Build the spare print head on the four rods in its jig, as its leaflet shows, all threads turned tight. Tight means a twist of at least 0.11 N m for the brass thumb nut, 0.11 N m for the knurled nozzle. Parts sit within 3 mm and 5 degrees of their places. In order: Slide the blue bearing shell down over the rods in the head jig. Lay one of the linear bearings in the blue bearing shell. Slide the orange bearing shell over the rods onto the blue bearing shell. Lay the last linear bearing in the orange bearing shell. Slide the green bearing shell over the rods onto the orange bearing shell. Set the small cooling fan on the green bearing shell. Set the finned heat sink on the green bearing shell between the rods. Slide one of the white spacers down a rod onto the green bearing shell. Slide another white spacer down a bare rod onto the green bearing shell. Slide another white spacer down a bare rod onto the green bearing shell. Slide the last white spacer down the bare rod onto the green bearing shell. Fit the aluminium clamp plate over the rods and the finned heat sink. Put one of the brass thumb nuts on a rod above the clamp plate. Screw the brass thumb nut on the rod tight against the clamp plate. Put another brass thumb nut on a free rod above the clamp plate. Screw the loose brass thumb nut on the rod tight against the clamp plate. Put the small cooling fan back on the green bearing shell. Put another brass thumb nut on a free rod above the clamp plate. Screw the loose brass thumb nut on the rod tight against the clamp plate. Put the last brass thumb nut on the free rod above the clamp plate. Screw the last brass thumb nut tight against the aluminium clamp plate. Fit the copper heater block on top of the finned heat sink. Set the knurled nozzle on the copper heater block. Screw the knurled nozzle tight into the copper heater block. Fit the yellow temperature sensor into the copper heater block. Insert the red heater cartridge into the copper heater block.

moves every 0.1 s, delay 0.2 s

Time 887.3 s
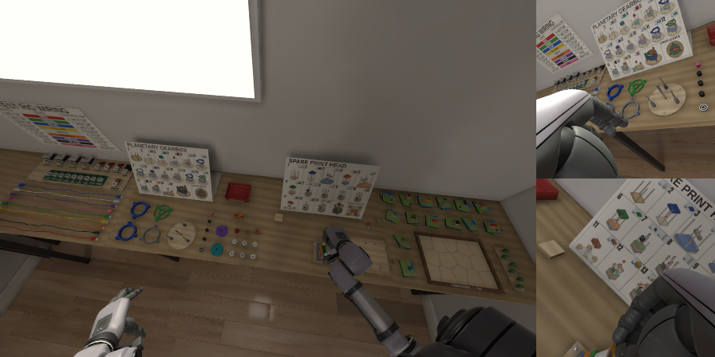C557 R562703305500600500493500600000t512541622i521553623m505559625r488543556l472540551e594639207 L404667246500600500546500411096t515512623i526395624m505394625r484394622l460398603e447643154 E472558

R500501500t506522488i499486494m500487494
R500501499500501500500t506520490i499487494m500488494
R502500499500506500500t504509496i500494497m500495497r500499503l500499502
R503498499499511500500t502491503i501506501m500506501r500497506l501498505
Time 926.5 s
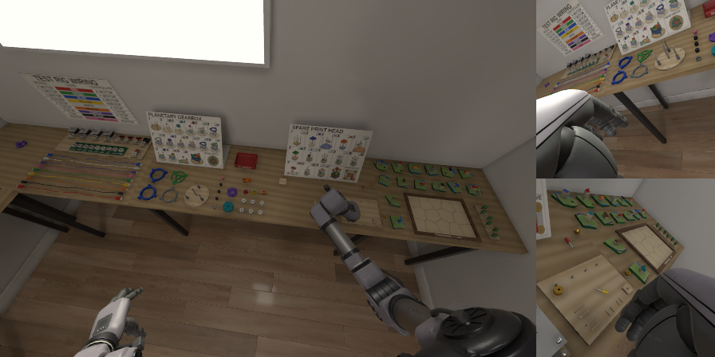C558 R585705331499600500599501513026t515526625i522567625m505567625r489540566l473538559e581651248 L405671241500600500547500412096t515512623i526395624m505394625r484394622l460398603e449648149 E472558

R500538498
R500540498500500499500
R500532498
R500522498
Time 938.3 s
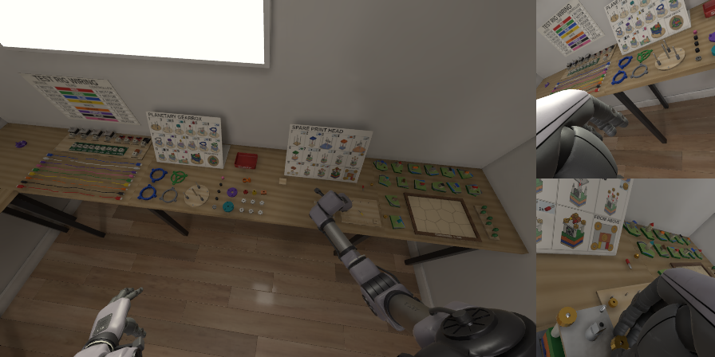C558 R580713343498600501591501542009t514536624i522561625m505559625r489540560l473538555e578651251 L405671241500600500547500412096t515512623i526395624m505394625r484394622l460398603e449648149 E472558

R501500501499556499500l500501498
R500500500499535499500
R500499500499515499500r500501499l500501499
R501500499
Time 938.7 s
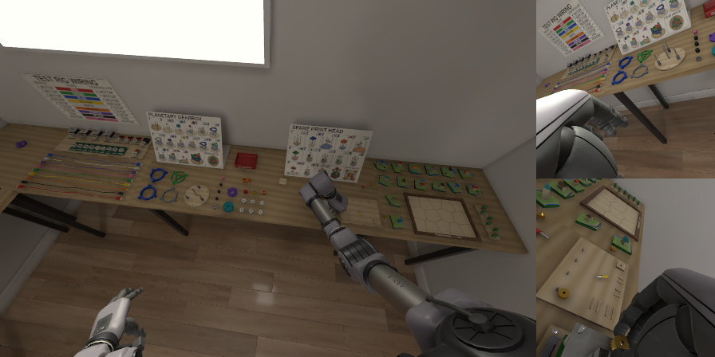C558 R580713344500600501592501461009t514536624i522561625m505558625r488541557l472539552e565645272 L405671241500600500547500412096t515512623i526395624m505394625r484394622l460398603e449648149 E472558

R501500500500500500500
hold
hold
R500500500500494500500t502509497i499494498m500497498
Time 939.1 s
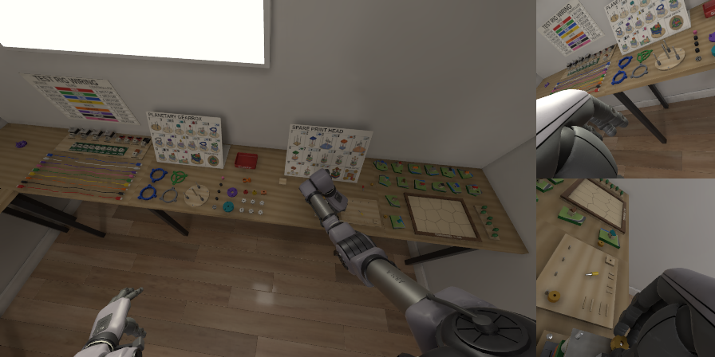C558 R580713344500600501590500456009t514536624i522561625m505558624r488542556l472540551e563642276 L405671241500600500547500412096t515512623i526395624m505394625r484394622l460398603e449648149 E472558

R500500500500486500500t501503499i500498499m500499499
R500499499500469500500t500499500i500501500m500501500
R500498499500452501500
R500499498500445500500m500501500
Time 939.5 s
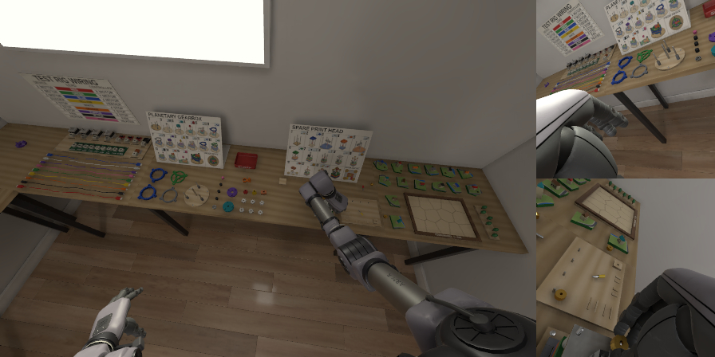C558 R580713344500600500595500470011t515535624i522562625m505559624r488542556l472540551e564644274 L405671241500600500547500412096t515512623i526395624m505394625r484394622l460398603e449648149 E472558

R499499499500443500500t500499500i500500499m500501500
R499499500501443500500t500497500i500502500m500503500
R500499499501442501500t500496500i500503500m500504500
R500501499500443501500
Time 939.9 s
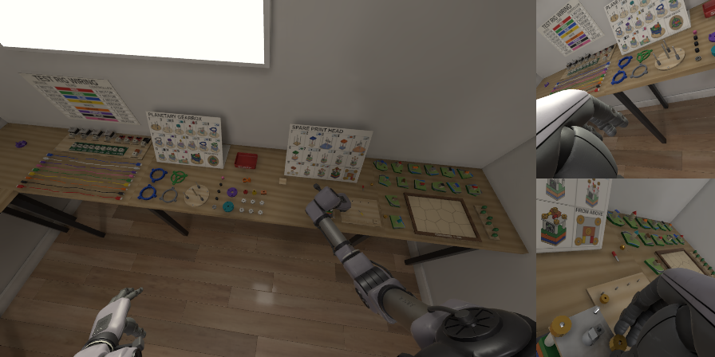C558 R579713343500600499588500548014t514533624i522564625m505560624r488542556l472540551e575651255 L405671241500600500547500412096t515512623i526395624m505394625r484394622l460398603e449648149 E472558

R500502500500447501500t500498500i500501500r500499502l500499502
R500501500501467501500i500499500m500501501r500499505l500499504
R501500500501488501500m500501501r500499505l500499505
Rt501499500r500499506l500499504
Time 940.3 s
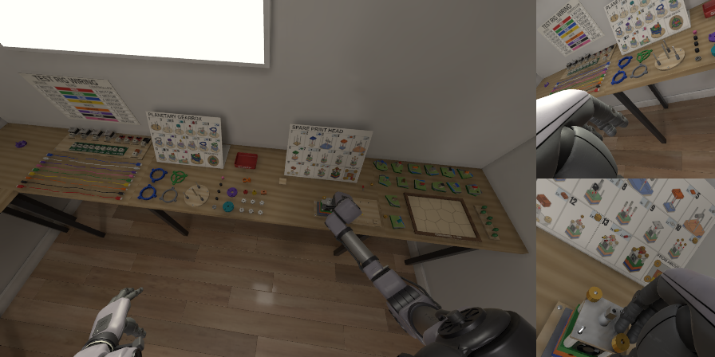C558 R580713343501600499529501596020t514530624i522566625m505564624r488541558l472539553e593649243 L405672241500600500547500412096t515512623i526395624m505394625r484394622l460398603e449648149 E472558

R500500501l500499503
Rt501501500i500498500m500498500r500499504l500499503
Rt500504500i500495500m500495500r500500502
Ri500495500m500495500
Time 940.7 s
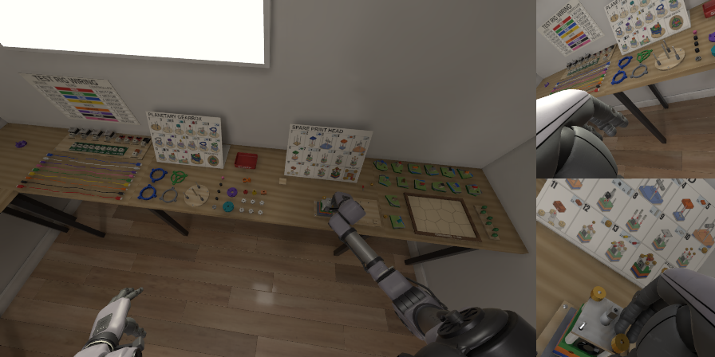C558 R580713343500600500524500597021t515529624i522565625m505565625r489540564l473538558e596648242 L405671241500600500547500412096t515512623i526395624m505394625r484394622l460398603e449648149 E472558

Rt500504500i500499500m500495500
Rt500504500m500495500
Rt500499500i500498499m500499499
Rt500504499i500495499m500497498r500500499l500500499
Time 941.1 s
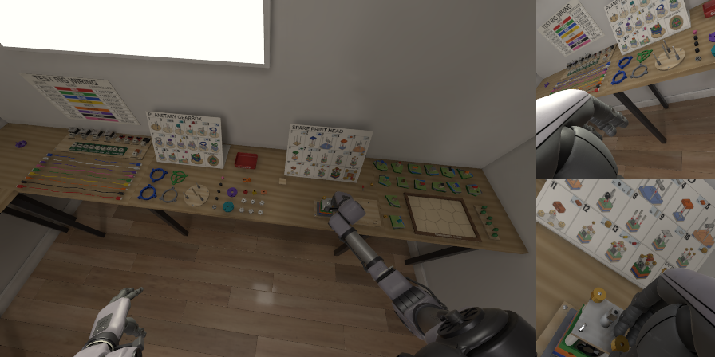C558 R580713343500600500524500597013t515533624i522562626m505560626r489540566l473538560e596648242 L405671241500600500547500412096t515512623i526395624m505394625r484394622l460398603e449648149 E472558

Rt501510497i499493498m500495497r500500497l500500497
R500500500500504500500t501513495i499493498m500493497
R500500500500525500500t501508497i500496499m500495498r500500497l500500497
R499499500500547500500i500495499r500500497
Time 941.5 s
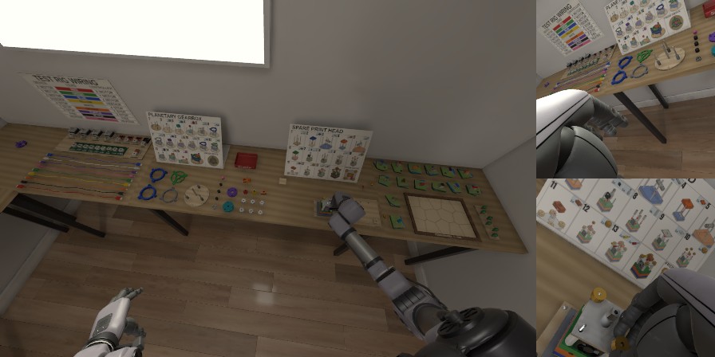C558 R580713343500600500525500597011t515534624i522561625m505559625r489540564l473538558e596648242 L405671241500600500547500412096t515512623i526395624m505394625r484394622l460398603e449648149 E472558

R498499500500558500500l500500498
R499499501500561499500t501509497i500494498r500500497l500500498
R500499501500560499500t501511497m500494497l500501498
R500499501500561499500t501512497r500501497l500501498
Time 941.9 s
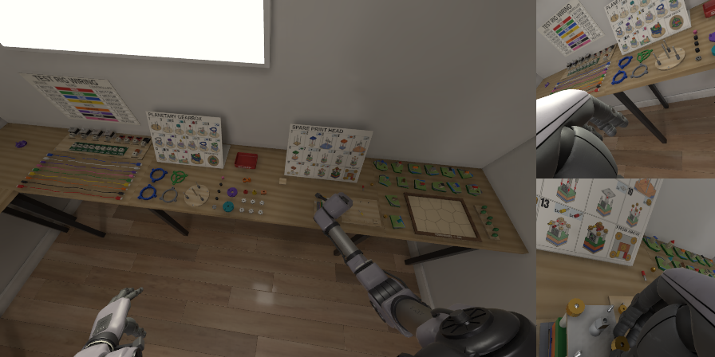C558 R580713343498600500580501560011t515534624i522560626m505559625r489540561l473538555e583651247 L405671241500600500547500412096t515512623i526395624m505394625r484394622l460398603e449648149 E472558

R500500501499560499500l500501498
R500500501499557499500r500501498
R500499500499537499500r500501499l500501499
hold
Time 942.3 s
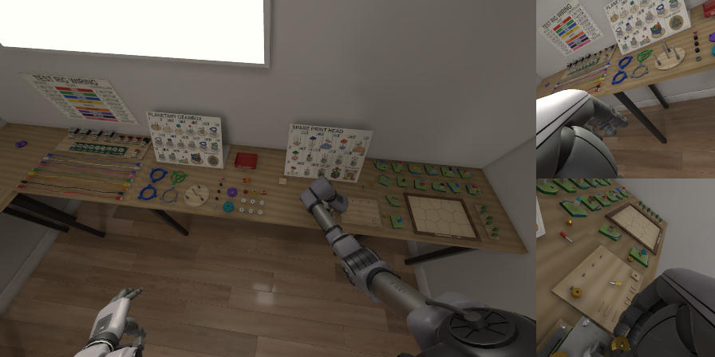C558 R580713344500600501597501476010t515534624i522560625m505559625r488541557l473539552e567647267 L405671241500600500547500412096t515512623i526395624m505394625r484394622l460398603e449648149 E472558

R501500499t502509497m500494498r500501499l500501499
Rt502507498i500496499m500496499r500501499
Rt501506498i500497499m500497499
R500500500500495500500t500502499i500499499m500499499
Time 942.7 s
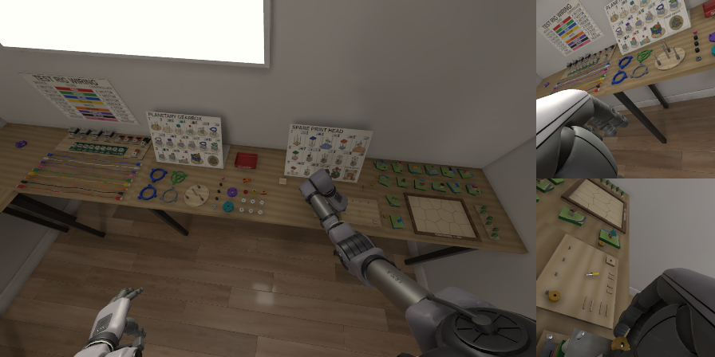C558 R580713344500600501590500456010t515534624i522560625m505559625r488542556l472540551e563642276 L405671241500600500547500412096t515512623i526395624m505394625r484394622l460398603e449648149 E472558

R500500500500486500500t499500500i500501500m500501500r500499501l500500501
R500499499500469501500
R500498499500453501500t499500500i500501500m500501500
R500499498500444500500t500499500i500501500m500501500
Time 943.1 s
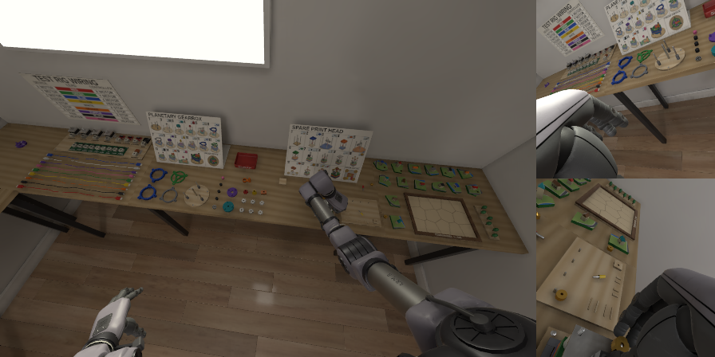C558 R580713344500600500595500470013t515533624i522562625m505560625r488542556l472540551e564644274 L405671241500600500547500412096t515512623i526395624m505394625r484394622l460398603e449648149 E472558

R499499499500442500500t500497500i500503500m500503500
R499499499501442500500i500503500m500503500
R500500499501443501500
R500502499501442501500m500502500r500499503l500499502
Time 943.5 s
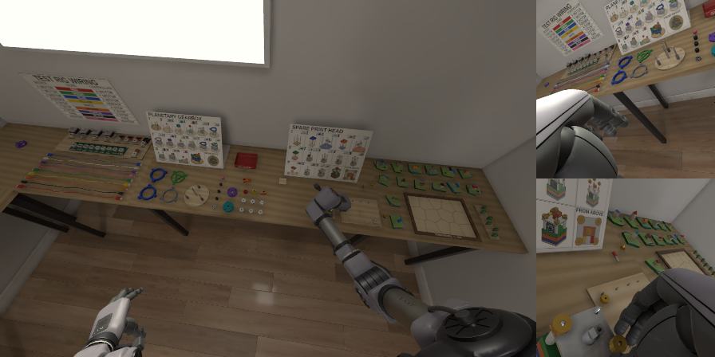C558 R579712344500600499588501548017t514531624i522564625m505562625r488542557l472540552e575651255 L405671241500600500547500412096t515512623i526395624m505394625r484394622l460398603e449648149 E472558

R501502500501447501500t501499500r500499505l500498504
R500501500501467501500r500499505l500499504
R500500500501488501500m500501500r500499505l500499504
Rr500499504l500499504
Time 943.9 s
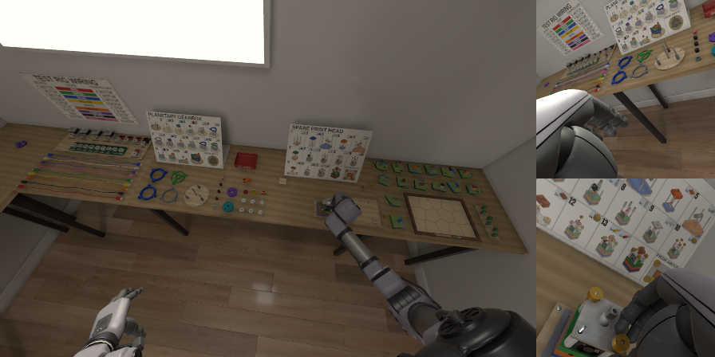C558 R580713343500600500528500596021t515529624i522566625m505564625r489541560l473538555e593649243 L405672241500600500547500412096t515512623i526395624m505394625r484394622l460398603e449648149 E472558

Rr500500503
Rt500501500i500498500m500498500r500500502
Rt500504500i500495500m500495500
Rm500495500
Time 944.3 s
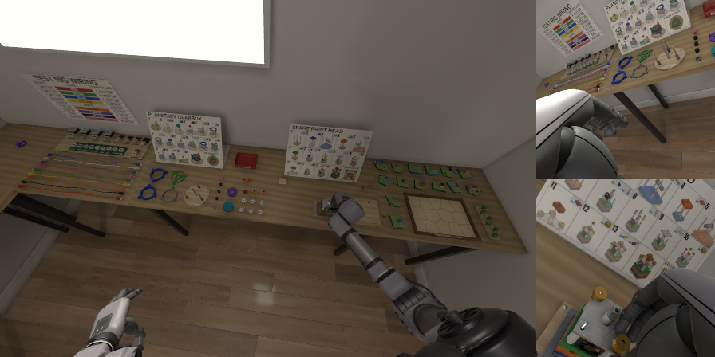C558 R580713343500600500524500597021t515529624i522566625m505565625r489540565l473537559e596648242 L405671241500600500547500412096t515512623i526395624m505394625r484394622l460398603e449648149 E472558

Rt500504500i500495500m500499500
R500500500t500504500i500499500
Rt500504500
Rt500502499i500496499m500497499
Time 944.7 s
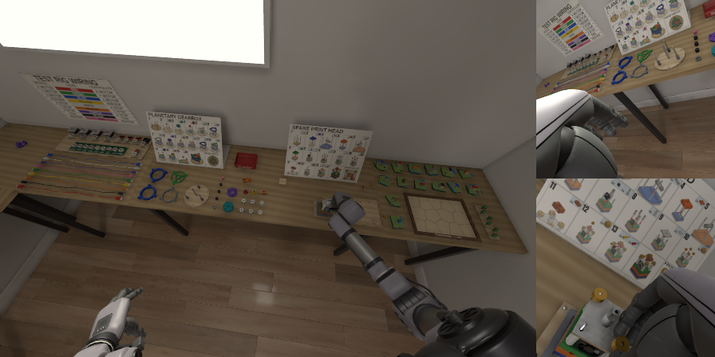C558 R580713343499600500524500597013t515533624i522561626m505562626r489540566l473537559e596648242 L405671241500600500547500412096t515512623i526395624m505394625r484394622l460398603e449648149 E472558

Rt501506498i499493498m500495498r500500498l500500499
R500500500500504500500t501508497i499492498m500494498r500500497l500500497
R500500500499524500500i499494498r500500497
R499499501499547500500i499494498r500500497l500500497
R498499501500559500500t501509497i499493498r500500497
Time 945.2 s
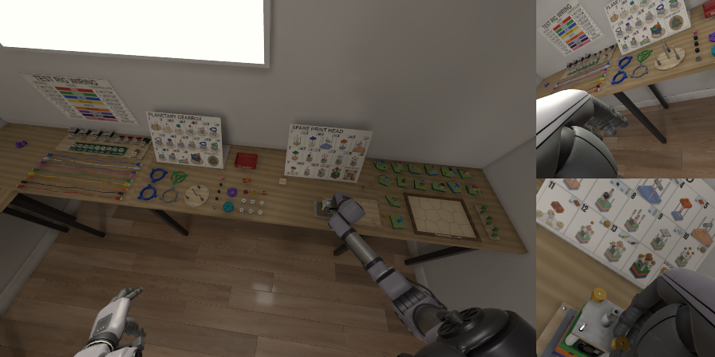C558 R580713343499600500527500596011t515534624i522560626m505560625r489540564l473537558e595648242 L405672241500600500547500412096t515512623i526395624m505394625r484394622l460398603e449648149 E472558

R499499501500561499500t502511497r500500497l500500498
R500499500500560499500t502512496i499492497m500495498r500500497l500501498
R500499500500561499500t502513496r500501497l500501498
R501500501499561499500l500501498
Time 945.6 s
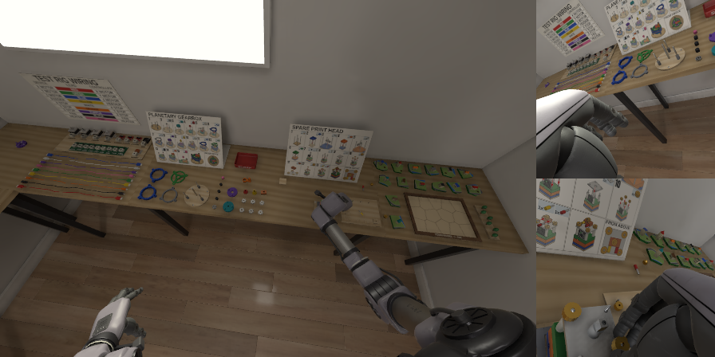C558 R580713344498600500586501551010t514534624i522560626m505559625r489540560l473537555e578651251 L405671241500600500547500412096t515512623i526395624m505394625r484394622l460398603e449648149 E472558

R501500502499556499500r500501498l500501498
R501499501499537499500r500501499
hold
Rt503511497i499493498m500497499r500501499l500501499
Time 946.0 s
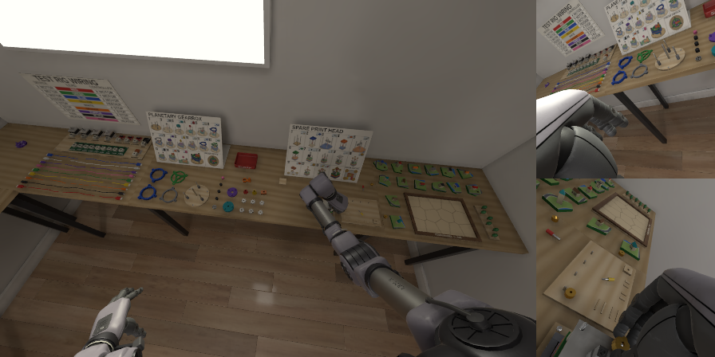C558 R580713344499600502594501467010t514535624i522560625m505559625r488541557l473539552e565644273 L405671241500600500547500412096t515512623i526395624m505394625r484394622l460398603e449648149 E472558

Rt503509497i500494498m500498499r500501499
Rt502507498i500496499
R500500499500495500500t500502500i500498500m500499500
R500500499500486500500t499500500i500500499m500500499r500499501l500499501
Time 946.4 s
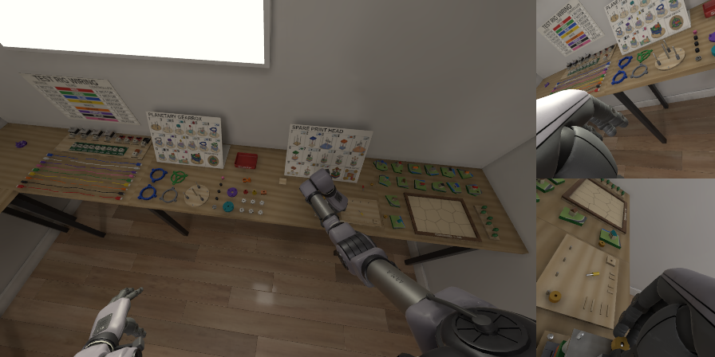C558 R580713344500600501590500456010t515534624i522560625m505559625r488542556l472540551e563642276 L405671241500600500547500412096t515512623i526395624m505394625r484394622l460398603e449648149 E472558

R500499499500468500500t499500500i500500499m500501500
R499498499500453500500t499500500i500501500
R499499498500445500500t500499499i500501500m500502500
R499500499500444500500t500497499i500502500m500503500
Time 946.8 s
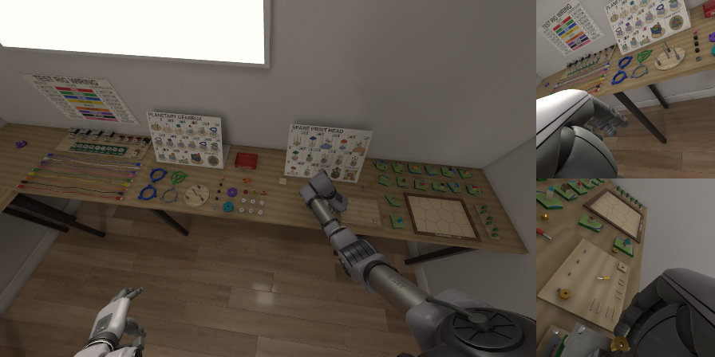C558 R580713344500600501598500478013t514533624i522561625m505560625r488542556l472539551e566646270 L405671241500600500547500412096t515512623i526395624m505394625r484394622l460398603e449648149 E472558

R500499499500443500500i500502500m500503500
R500499499500443501500t500498500i500502500
R500501499501442501500
R501502500501447501500
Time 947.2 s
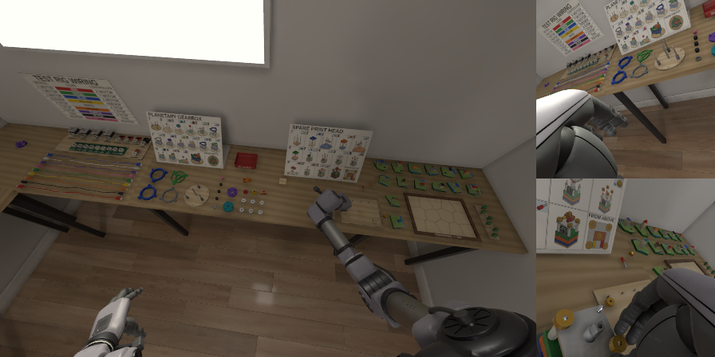C558 R579712343500600499583500556018t514530624i522564625m505563625r488542557l472539552e579651250 L405671241500600500547500412096t515512623i526395624m505394625r484394622l460398603e449648149 E472558

R501502500501466501500m500501500r500499503l500499502
R500500501t500499500r500499504l500499503
R499500500500498501500r500499505l500499504
R500500500t501499501r500500505l500499504
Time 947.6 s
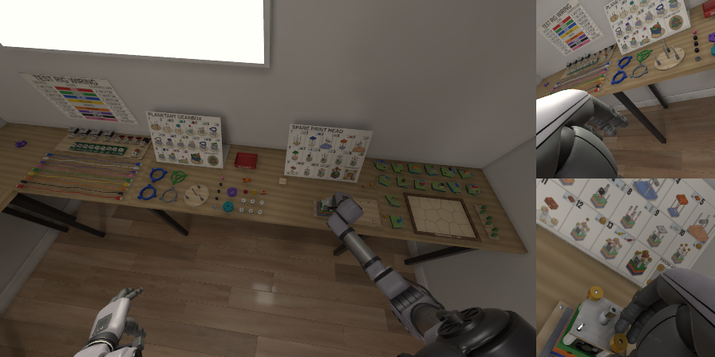C558 R580713343500600500526500597020t514530624i522565625m505564625r488541557l473539552e595648242 L405672241500600500547500412096t515512623i526395624m505394625r484394622l460398603e449648149 E472558

Rr500500504l500500504
Ri500498500m500499500r500500504l500500503
Rt500504500i500495500m500496500l500500502
Rt500506500i500495500
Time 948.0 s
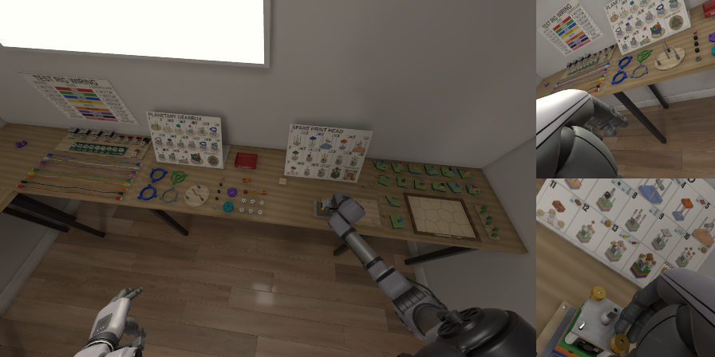C558 R580713343500600500524500597021t515528624i522565625m505564625r489540564l473538557e596648242 L405671241500600500547500412096t515512623i526395624m505394625r484394622l460398603e449648149 E472558

Ri500500499m500496501
Rt500505500i500501500m500496501
Rt500501500i500501500m500498500
Rt500505498i500496499m500498498r500500499
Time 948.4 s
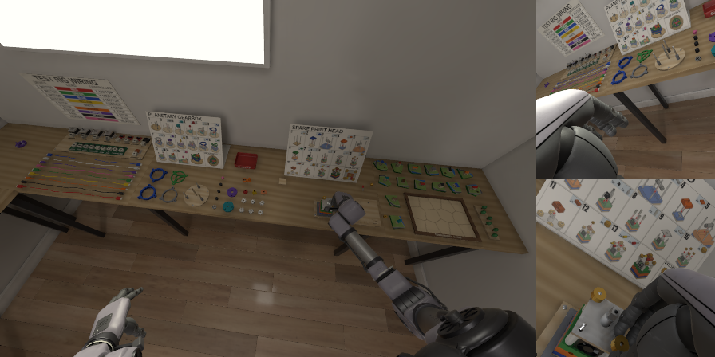C558 R580713343500600500524500597013t515533625i522563626m505561625r489540566l473538559e596648242 L405671241500600500547500412096t515512623i526395624m505394625r484394622l460398603e449648149 E472558

Rt501510497i499493499m500495497r500500497l500500498
R500500500500504500500t501514495i499492498m500493496
R500500500500524500500t501509497i500495499m500495498r500500497l500500497
R499500500500547500500m500496498r500500497
R498499501500558500500r500500497l500500498
